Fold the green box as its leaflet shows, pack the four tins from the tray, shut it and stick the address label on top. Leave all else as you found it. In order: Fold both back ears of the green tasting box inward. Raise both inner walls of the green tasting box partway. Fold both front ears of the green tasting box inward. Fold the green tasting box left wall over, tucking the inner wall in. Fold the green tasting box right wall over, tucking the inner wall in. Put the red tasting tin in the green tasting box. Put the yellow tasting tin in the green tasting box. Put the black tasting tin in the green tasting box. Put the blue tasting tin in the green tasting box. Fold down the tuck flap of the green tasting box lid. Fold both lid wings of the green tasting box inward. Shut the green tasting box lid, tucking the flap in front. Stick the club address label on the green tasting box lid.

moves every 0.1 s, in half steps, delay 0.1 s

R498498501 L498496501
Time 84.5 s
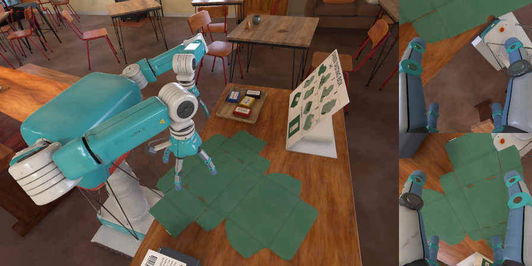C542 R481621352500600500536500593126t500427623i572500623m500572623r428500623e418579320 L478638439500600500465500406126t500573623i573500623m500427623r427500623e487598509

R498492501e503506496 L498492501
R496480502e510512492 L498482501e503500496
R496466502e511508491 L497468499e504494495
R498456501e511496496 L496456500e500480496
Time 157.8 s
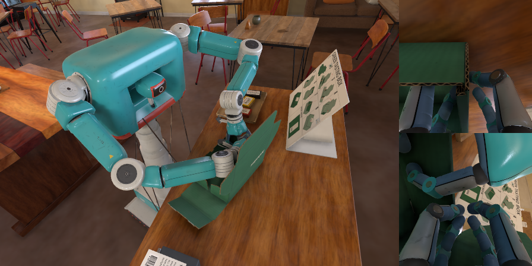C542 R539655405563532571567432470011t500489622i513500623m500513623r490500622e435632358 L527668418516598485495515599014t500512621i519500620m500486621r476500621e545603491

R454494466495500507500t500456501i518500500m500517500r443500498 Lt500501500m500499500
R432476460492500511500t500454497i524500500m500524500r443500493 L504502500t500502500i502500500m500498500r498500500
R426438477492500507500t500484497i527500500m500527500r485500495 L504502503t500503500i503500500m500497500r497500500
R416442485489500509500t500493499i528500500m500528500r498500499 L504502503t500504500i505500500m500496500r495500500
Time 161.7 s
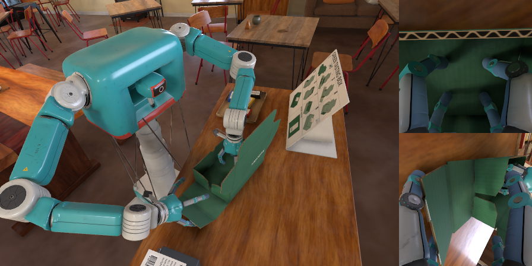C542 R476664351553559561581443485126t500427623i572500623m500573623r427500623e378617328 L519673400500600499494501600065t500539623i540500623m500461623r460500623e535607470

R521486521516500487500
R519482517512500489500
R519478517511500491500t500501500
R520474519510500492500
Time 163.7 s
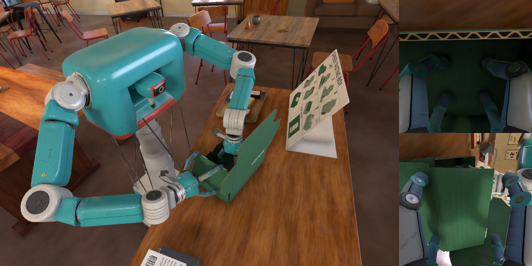C542 R491649368563530572567433470124t500431623i568500624m500568624r431500623e386627332 L519673400500600499494501600067t500539623i539500623m500459623r460500623e535607470

R504506500504500498500t500504500i496500500r504500500 Lr502500501
R502506499504500498500t500504500i496500500m500496500r504500500
R502506499504500498500t500503500i496500500m500497500r504500500
R502506499t500503500i496500500m500497500r505500500
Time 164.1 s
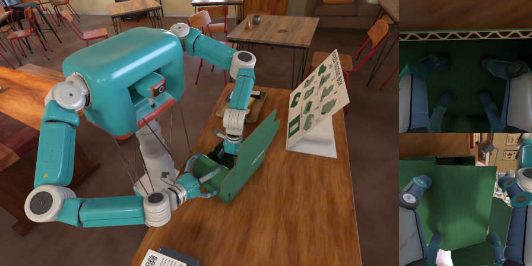C542 R492651368563528573567432469115t500435623i563500624m500564624r435500623e387628333 L519673400500600499494501600067t500539623i539500623m500459623r460500623e535607470

R502506499500500500500t500503500i496500500m500497500r505500500 Li502500501
R503506501t500503500i496500500m500497500r505500500 Lt500502500i502500502
R503508501498500501500t500503500i496500500m500497499r505500500
R502508499t500503500i496500500m500497499r506500500
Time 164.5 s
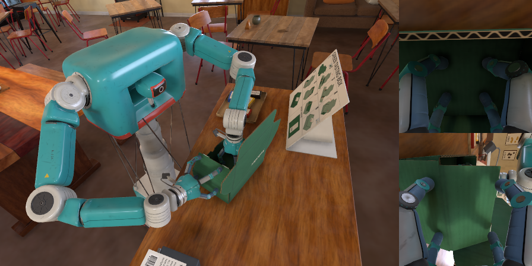C542 R492652368563528572566432469108t500439623i558500624m500560624r439500623e387629334 L519673400500600499494501600067t500540623i540500623m500459623r460500623e535607470

R502506499497500504500t500503500i496500500m500496500r506500501 Lm500502500
R505506504487500509500t500503500i496500500m500495500r506500501 Lt500499500
R508506507476500515500t500503500i496500500m500495500r506500500
R509508509472500520500t500503500i496500500m500495500
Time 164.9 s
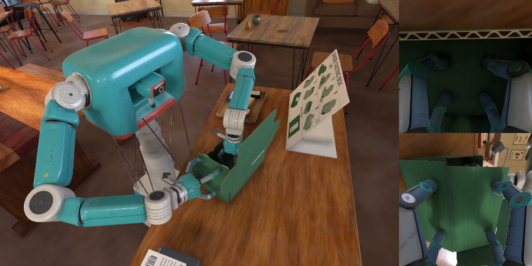C542 R492654369561537570570433474099t500443623i554500623m500555623r443500623e388627333 L519673400500600499494501600068t500540623i540500623m500460623r460500623e535607470

R508510510470500521500t500504500i496500500m500495500r505500500 Lm500502500
R507508508470500521500t500504500i496500500m500495500r506500500
R507508505470502521500t500504500i495500500m500495500r506500500e536440482
R506510503470502521500t500503500m500495500r506500500e536444487
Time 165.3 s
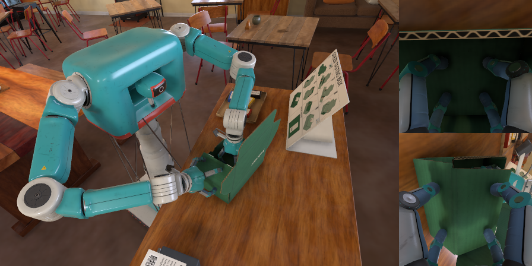C542 R493656370554560559579440488089t500447623i552500623m500549623r450500623e393616328 L519673400500600499494501600067t500540623i540500623m500460623r460500623e535607470

R505512504470502521500t500503500i495500500m500495500r506500500e539450492 Lm500503500
R505512504470502521500t500503500i495500500m500495500r505500500
R505512504469502522500t500504500i495500500m500495500r505500500
R505512502468504520500i495500500m500495500r505500500
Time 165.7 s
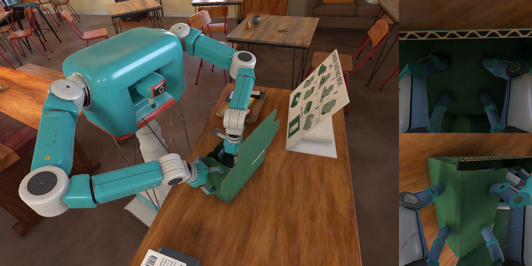C542 R494659371544579542588452499079t500451623i550500623m500544623r456500623e402604326 L519673400500600499494501600067t500540623i540500623m500460623r460500623e535607470

R505510502468504520500t500504500i495500500m500495500r505500500
R504510500469504522500t500505500i495500500m500495500r505500500
R504512500470504521500t500505500i495500500m500495500r505500500 Lt500499500i502500502
R503512501470504521500t500505500i495500500m500495500r505500500 Lr502500502
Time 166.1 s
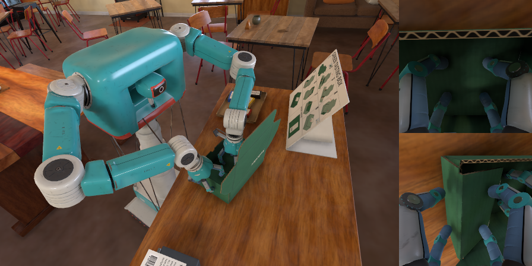C542 R494661371532592521594466506068t500456623i548500623m500538623r462500623e413598328 L519673400500600499494501600066t500540623i540500623m500461623r460500623e535607470

R503510501471504518500t500505500i495500500m500495500r505500500
R503506501481504511500t500505500i495500500m500495500r505500500
Rt500505500i495500500m500495500r505500500 Lm500501500
Rt500505500i495500500m500498500r499500500 Lm500499500
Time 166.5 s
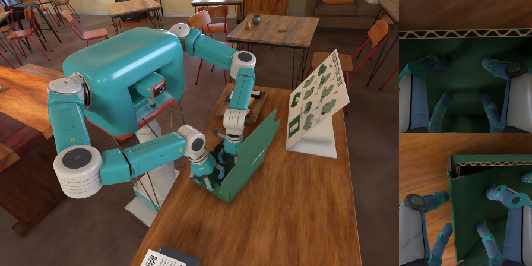C542 R494663371522597504597477508057t500462623i545500623m500533623r466500623e423595332 L519673400500600499494501600064t500539623i540500623m500462623r461500623e535607470

Rt500505500i495500500m500501500r499500500 Lm500498500
Rt500505500i495500500m500501500 Lt500501500
R502500499499500503500t500500499i495500500
R500504500491500505500t500499500 Lr501500501
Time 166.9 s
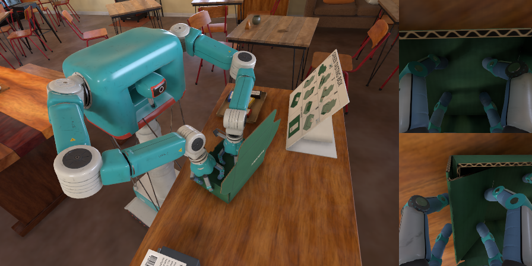C542 R494663371522597504597478508053t500467624i542500623m500533623r465500623e423595332 L519673400500600499494501600066t500540623i540500623m500461623r461500623e535607470

R498506501481502506500i495500500
R497508499477504508500i495500500
R495508498477504508500i495500500
R493510499i495500500
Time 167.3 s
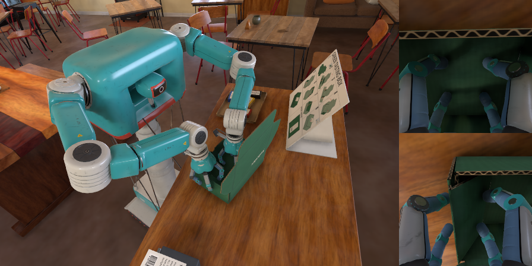C542 R493665371517598491598484508054t500465623i539500623m500533623r465500623e428594334 L519673400500600499494501600066t500540623i540500623m500461623r460500623e535607470

R490512503i495500500
R488514502t500506498i493500499m500492498r508500498
R489514501498500501500t500507498i493500498m500490497r510500497
R488516500r508500498 Li501500501
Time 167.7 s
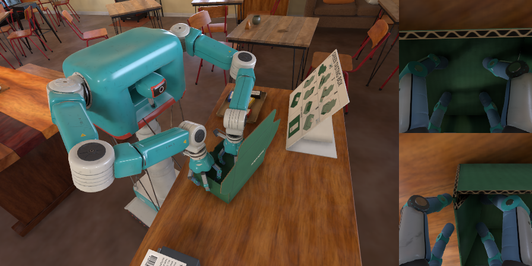C542 R491667372516598487598485508047t500469622i534500623m500529623r469500622e429594335 L519673400500600499494501600066t500540623i540500623m500461623r461500623e535607470

R487518498
R489514497i497500500m500496499r502500500
R493508495t500502500i496500500m500494499r502500500
Rt500503499i495500499m500493498r503500499 Lr500500501
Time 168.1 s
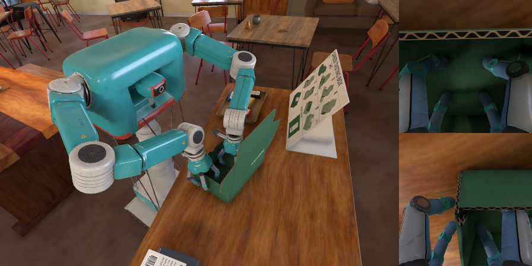C542 R490669373517598486598484508041t500472622i531500621m500527622r474500621e429596335 L519673400500600499494501600066t500540623i540500623m500460623r461500623e535607470

Rt500503499i493500499m500492498r504500499
Rt500503499i492500498m500490497r505500498
Rt500503499i491500498m500489496r505500498
Rt500503499i490500497m500488496r505500498 Lt500499500
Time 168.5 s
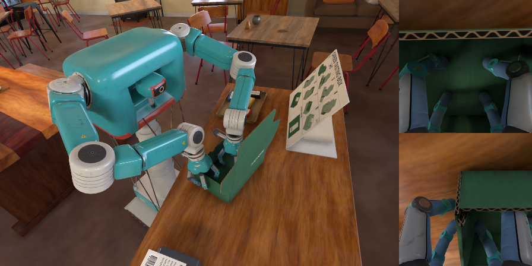C542 R490669373517598487598484508036t500476621i530500621m500526622r479500619e429596335 L519673400500600499494501600066t500540623i540500623m500460623r461500623e535607470

Rt500503499i489500497m500488495r504500499 Li500500502r500500502
Rt500503499i489500497m500487495r505500499
Rt500503499i488500496m500486494r505500498
R496504493t500503499i487500495m500485494r506500497
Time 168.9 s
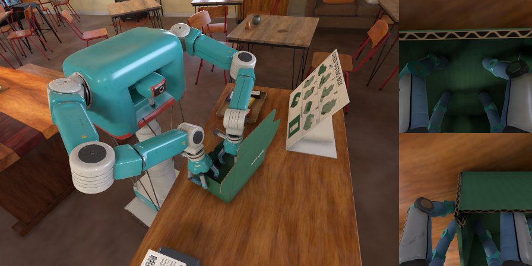C542 R490669373517598487598484508031t500479619i527500621m500524621r481500619e429596335 L519673400500600499494501600066t500540623i540500623m500460623r460500623e535607470

Rt500503499i487500495m500484493r507500497
Rt500503499i486500495m500484493r508500497
Rt500503498i486500494m500484492r509500496 Lr500500502
Rt500504498i486500494m500483492r509500496
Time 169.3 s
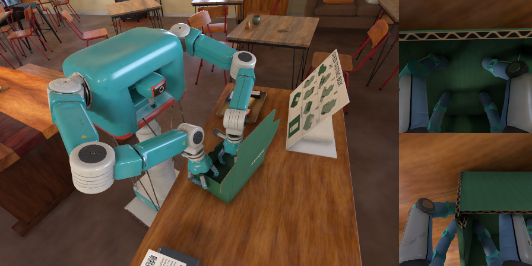C542 R490669373516598486598485509025t500482619i523500620m500521620r483500618e429596335 L519673400500600499494501600066t500539623i540500623m500460623r460500623e535607470

Rt500504498m500485492r510500495 Lt500501500
Rt500504498m500486492r510500494
Rt500504498m500485492r511500494
Rt500504498i489500495m500484491r512500493
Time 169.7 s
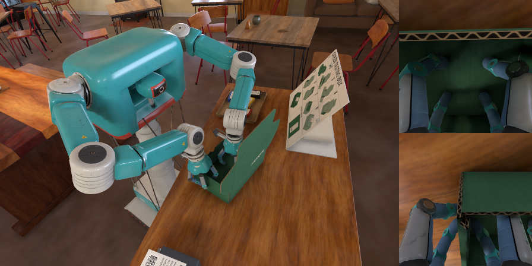C542 R490670372516598486598485509020t500484617i519500618m500518619r485500617e429596335 L519673400500600499494501600066t500540623i540500623m500460623r460500623e535607470

Rt500504498i488500494m499483490r513500493 Lr499500502
Rt500505498i486500493m500482489
Rt500505497i485500492m500481488r514500492
Rt500506496i485500491m500481487r515500491
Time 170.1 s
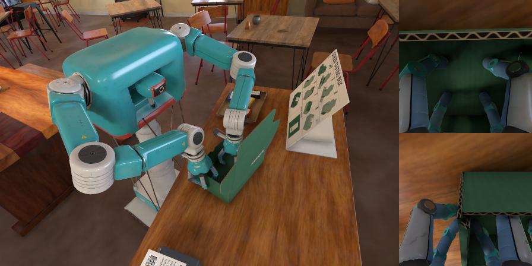C542 R490670372516598486598485509018t500485617i517500618m500516619r485500617e429596335 L519673400500600499494501600066t500540623i540500623m500460623r460500623e535607470

Rt500506496i484500491m500480487r516500491 Li500500502
Rt500507496i484500490m500479486r517500490
Ri483500490r517500489
hold
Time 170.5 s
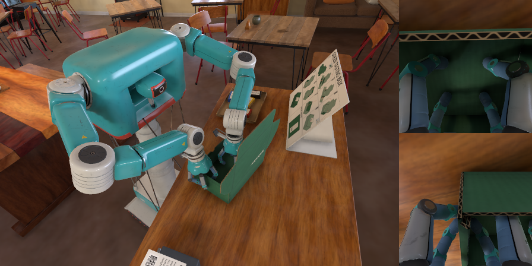C542 R490670372516598486598485508016t500486616i516500618m500516619r486500617e429596335 L519673400500600499494501600067t500540623i540500623m500460623r460500623e535607470

Ri484500490 L500508504t500493500i492500501m500508500r508500501
L502470504501500502500t500488500i488500500m500512500r512500500
L505436504494498506500t500488500i487500499m500512500r513500499
Rr516500490 L508420502481498515500t500488500i486500499m500512500r514500499
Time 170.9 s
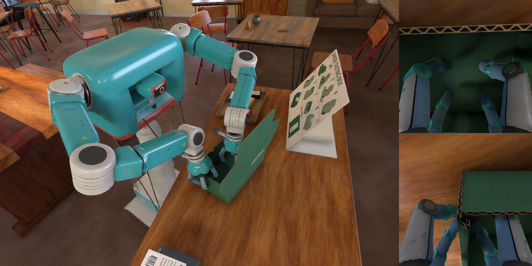C542 R490670372516598486599485508015t500486616i515500617m500515618r486500617e429596335 L520669401499600499494501600050t500531623i532500624m500468623r468500624e535606470

Rt500502499i492500495m500486492r510500495 L514428504476500522500t500488500i487500500m500512500r513500500
Rt500499500i495500497m500490494r507500497 L515436503474500523500t500488500i488500500m500512500r512500500
L507442492474500523500t500498499i497500499m500504499r503500499
Rt500503499i492500496m500486492r510500495 L492454473474500523500t500495497i491500496m500509496r509500496
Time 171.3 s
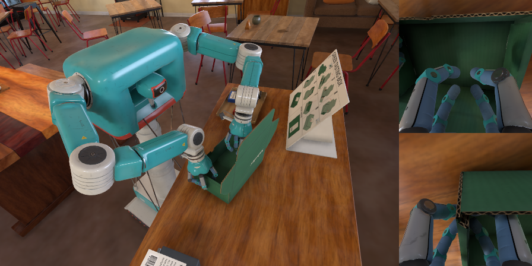C542 R489670372516598486599485508017t500485617i515500617m500515618r485500617e428596335 L522654400484597481492518598023t500517623i518500624m500481624r482500624e542602480

Rt500501500i495500497m500490494r507500496 L479464459474500523500t500498500i497500500m500503500r503500500
L475470454474500523500t500496500i495500499m500505499r505500499
L477470454473500522500t500495498i493500497m500507497r507500497e493518495
Rr507500497 L474470453473498522500t500500501i500500501m500500501r500500501e492520493
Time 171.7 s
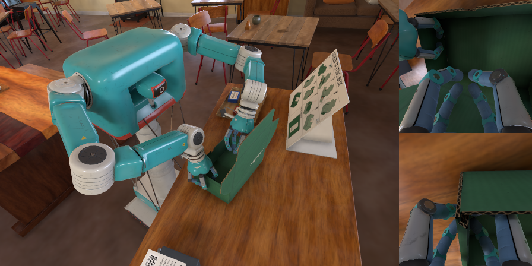C542 R489670372516598486599485508017t500485617i515500617m500515618r485500617e428596335 L518646391467587463487535593015t500514622i513500622m500486622r487500622e542605483

L473474451474498523500t500501501i500500501m500500501r500500501e488526491
Rt500502499i493500497m500488493r509500496 L473488451472500524500t500498500i497500499m500503499r503500499
Rt500501500i495500498m500490494r507500497 L471500452471500523500t500501500i501500500m500499500r499500500
L468510451473500522500t500497499i496500499m500504499r504500499
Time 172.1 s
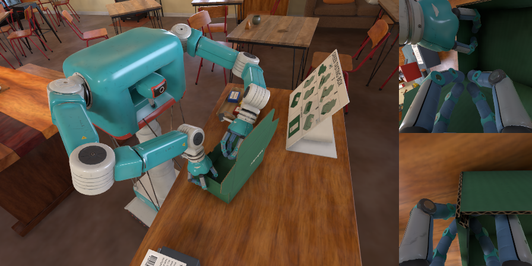C542 R489670372516598486599485508017t500485617i515500617m500515618r485500617e428596335 L512642379453570446479550584010t500513622i510500621m500489621r489500621e539611480

Ri495500497 L467514449474500523500t500501500i501500501m500499501r499500501
L467514449474498523500t500497499i496500499m500504499r504500499
Rt500501499 L467516449474498523500t500501502i503500502m500497502r497500502
L467516449473500522500
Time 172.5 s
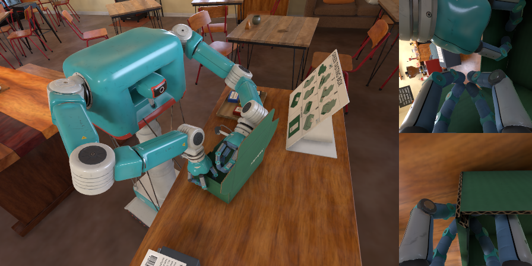C542 R489670372516598486599485508017t500485617i515500617m500515618r485500617e428596335 L505644368443549434469561573008t500512622i509500621m500490621r491500621e531623475

L472520458477500517500t500502501
L485528481
L495530498i501500500
L499526503500500500500
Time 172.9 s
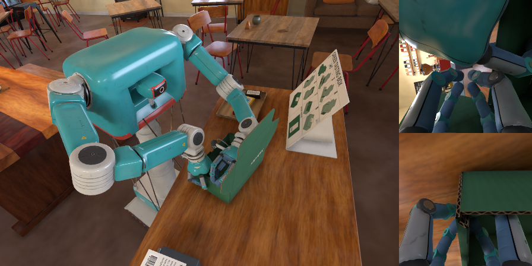C542 R489670372516598486599485508017t500485617i515500617m500515618r485500617e428596335 L501650360439534429463567565013t500513623i512500623m500487623r487500623e522631470

Rt500502499i494500496m500488493r509500495 L496520502
Rt500505498i490500495m500485491r512500493
Rt500501500i496500498m500490495r507500497 Lr495500501
Lr494500502
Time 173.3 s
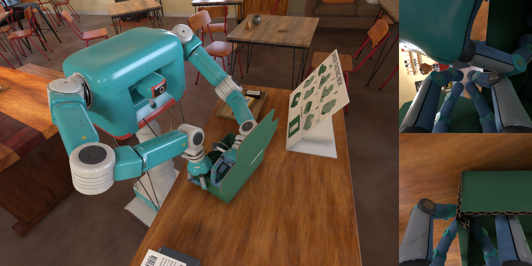C542 R489670372516598486599485509015t500485617i514500617m500514618r486500617e428596335 L501652360439534428463567564013t500513623i513500623m500487623r492500621e520632469

Rt500501500i495500498m500489494r509500496 Lr492500503
Rt500501500i498500499m500492495r506500497 L493510504t500501501r491500503
R499500498t500495502i505500502m500499499r499500501 L494518506r490500504
Rt500492503i509500503m500503501r495500502 L497524506r489500504
R497502499t500492503i511500504m500506502r492500503 L498530508r488500505
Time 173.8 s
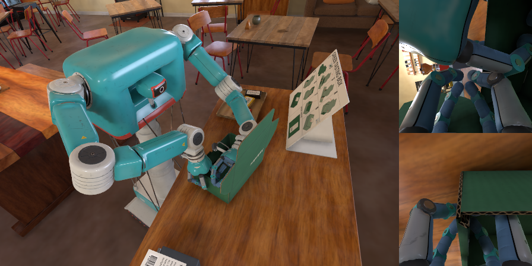C542 R489670372516598486599485509019t500482618i516500618m500515618r485500617e428596335 L501652360439534428463568563012t500513623i513500623m500487623r493500621e520633469

R498502496t500503501i499500501m500496500r502500501 L498532508r486500505
R498500496t500506500i495500499r505500500 L500534509t500504501r485500505
Ri493500498r506500499 L500536509t500505502r483500506
R498500496t500503499i496500499m500494498r504500499 Lt500507503r481500507
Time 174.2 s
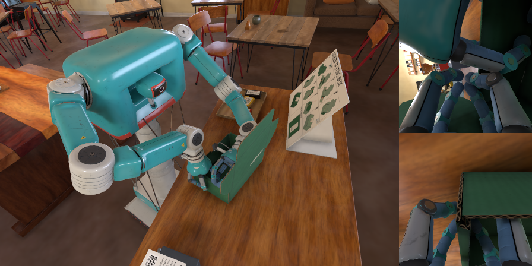C542 R489670372516598486598485509019t500483620i519500619m500516620r484500619e428596335 L502653361439533428463568563009t500509621i513500623m500487623r494500619e520634470

R501500497t500502500m500494498 L501500497500500500500t500508503r479500508
R502500499500500500500t500502500i498500500 Lt500509503r478500508
R500498500r503500499 Lt500509503r478500507
Rm500496499
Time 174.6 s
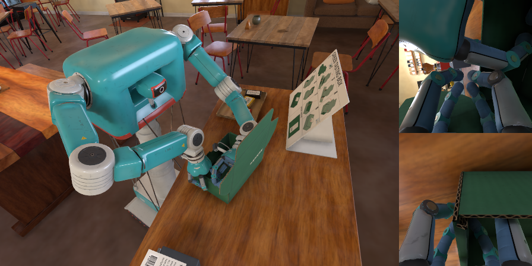C542 R489670372516598486598485509016t500484620i516500619m500514620r485500619e428596335 L502652361439532428462569562013t500513623i513500623m500487623r489500622e520634470

Rr504500499 Lr481500506
Ri501500500m500497499r503500499
R500500500t500499501i503500502m500500501r500500501 L500520504504500500500t500504502
R499500498501500502500m500499500 L502538512509500500500
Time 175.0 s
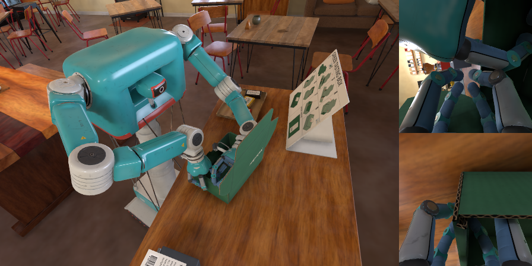C542 R489670372516598486598485509017t500484621i516500619m500514620r485500620e428596335 L502652361439532428462569562015t500515623i513500623m500487623r487500624e520634470

Rt500501500i501500501r501500500 L503544514t500503502
Rt500502500i499500500m500496499r502500500 L502544512509502500500r481500505
Rt500500501i502500501m500499500r499500501 L502540512t500505502
Ri502500501r499500501 Lt500507503r477500506
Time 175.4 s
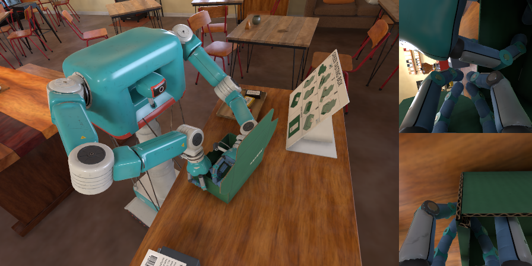C542 R489670372516598486599485509017t500484621i518500621m500515621r485500620e428596335 L502653362439533428462568563010t500510622i513500623m500487623r491500622e520634471

Ri501500500m500497500r501500500 Lt500509503
Rt500501499i498500499m500496499 Lt500510504r475500507
R501500497t500503498i497500498m500495498r503500498 Lt500511504r474500507
Ri496500498m500494497r504500498 L502538508t500512504r473500507
R501502497i497500499r504500498 L504540511r472500507
L505542513t500513505r471500508
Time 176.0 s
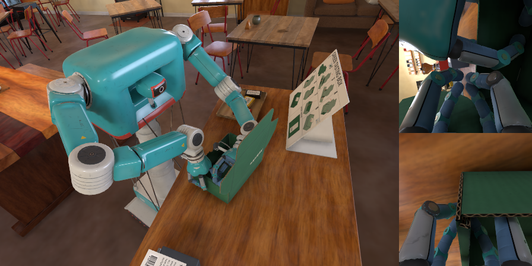C542 R489670372516598486599485509016t500485621i516500620m500514621r485500620e428596335 L503653362438532428462568563009t500510621i513500623m500487623r491500621e520634471

R501502497 L508544514t500514505r470500508
R501504497r503500499 L509546516t500515505r469500508
Lt500516505r468500508
Lt500517506r467500508
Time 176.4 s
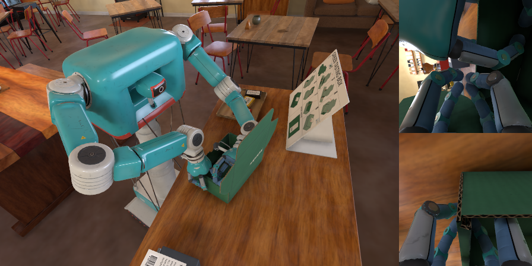C542 R489671372516598486598485509016t500485621i516500620m500514621r486500620e428597335 L503653362438531428462568562009t500509621i513500623m500487623r491500621e520635471

R500502496 Lr466500508
Lt500518506r465500508
Lt500519506r464500508
R500504496 L508548514t500520506r463500508
L510548515t500521507r462500508
R499506494 L511550517t500522507r461500508
Lr460500508
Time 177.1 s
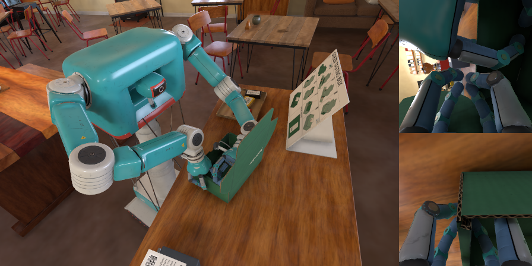C542 R489671372516598486598485509016t500485621i516500620m500514621r486500620e428597335 L503653363438531428462568562009t500510621i513500623m500487623r491500621e520635472

R499506494i498500499 Lt500523507
Lr459500508
Lt500524507r458500507
Rt500501500m500494498 Lr457500507
Rr502501499 L510552515r456500507
Rr502501499 L511552517t500525507
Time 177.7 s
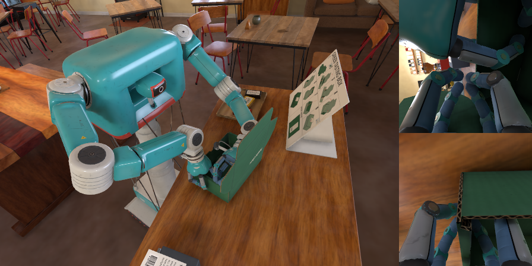C542 R489671372516598486598485509016t500485621i516500620m500515621r486500620e428597335 L503653363438531428461568562009t500510621i513500623m500487623r491500621e520635472

R501508493i498501499r502501499 L513552516r455500507
R500510491i498501499r502501499 L514552517t500526507
Ri498501499r502501499 Lr454500506
R498508492i499501500r502501500 Lt500527507r454500506
Ri499501500r502501500
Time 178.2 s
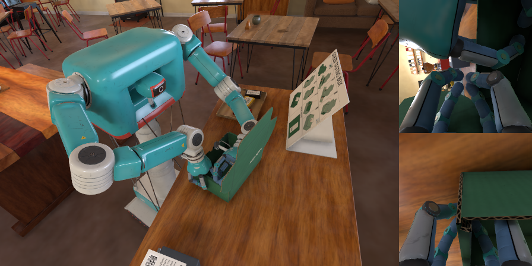C542 R489671373517598487598485509016t500485621i515500619m500515621r486500620e428597335 L503653364438531428461568562010t500510621i513500623m500487623r490500622e520635472

Ri499501500r502501500 Lt500528507
Ri498501500r502501500
Ri498501499r502501499
R498510492i498501499r502501499 L513552516
Ri498501499r502501499 Lt500529507
R497512490i499502500r501502500 L513552516
Ri499502500r501502500
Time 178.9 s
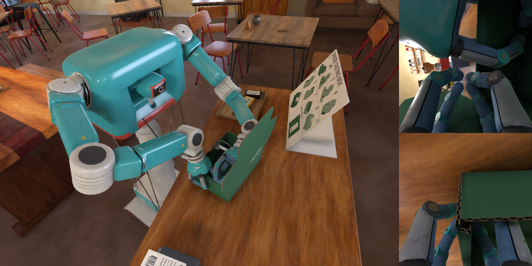C542 R489671373517598487598484509016t500485621i515500619m500515621r486500620e428597335 L503653364438531427461568562010t500510621i513500623m500487623r490500622e520635473

Ri499502500r501502499 Lt500530507
Ri498502500r502502499
Ri498502499r502502499
Ri498502499r501502499
R498508492i498502499r501502499 L509544513511498496500t500531507
Ri498502500r501502500 L507530508511492496500
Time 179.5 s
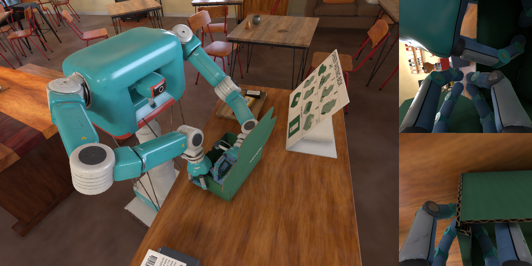C542 R489671373517598487598484509016t500485621i515500619m500515621r486500620e428597335 L503653364438531427461568562010t500510621i513500623m500487623r490500622e520636473

R499506494i499502500r501502500 L502516504510492497500
R500504496i499502500r502502500 L496508497
Ri499502499r502502499 L494508494
Ri499502499r502502499 L492510490t500498500i496500498m500504498r501500500
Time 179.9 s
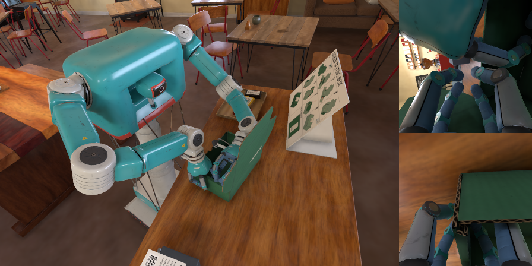C542 R489671372516598486598485509016t500485621i515500620m500515621r486500620e429597335 L503651364442533425459567561022t500522625i513500623m500487623r478500626e522635475

Ri499502499r502502499 L493514492t500485495i491500495m500509495r518500493
Ri499502500r502502499 Lt500482493i491500495m500510495r521500491
Ri500500501m500494498r502503500 L495506498m500506497
Rm500495498r501503499 Lt500495498i496500498r506500497
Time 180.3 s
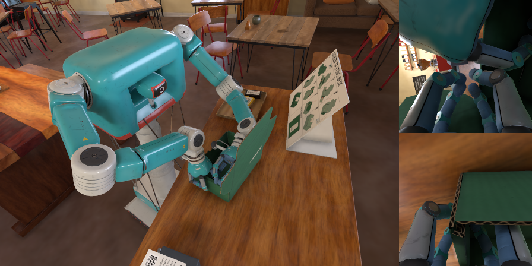C542 R489672372516598486599486509015t500485621i515500619m500513621r486500620e428597335 L502652362442535426459566563007t500513622i507500620m500493620r489500621e521635473

Rr502503499 Lt500499500
Rr502502499 Lt500499500
Rr502502500 L500502500t500504503i506500504m500494503r495500504
Rr502502500 L496506497500502500500i506500503
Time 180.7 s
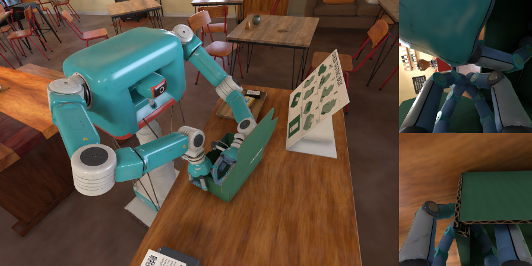C542 R489672372516598486599486509015t500485621i515500620m500513621r486500620e429597335 L502652362442535426459566563004t500510621i507500620m500493620r492500620e521635473

Rr502502500 L496510497500504500500
R497502499r502502499 L498516501r495500502
R497502499r502502499 L500522504r494500502
R496502497r502502499 L501528506t500503501r492500503
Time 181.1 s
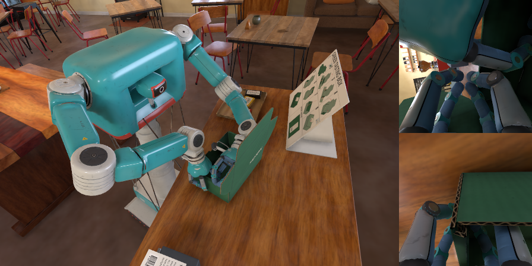C542 R489672372516598486599485509015t500485621i515500620m500513621r486500621e428597335 L502653361441534427460567563010t500511622i513500623m500487623r492500621e520634471

Rr502502499 L501530506r491500504
Ri499500499r502502499 L504532507t500506502r489500505
R498502496r501503499 L505536509504500500500t500507503r487500506
Rr501503499 L505538509t500508503r485500506
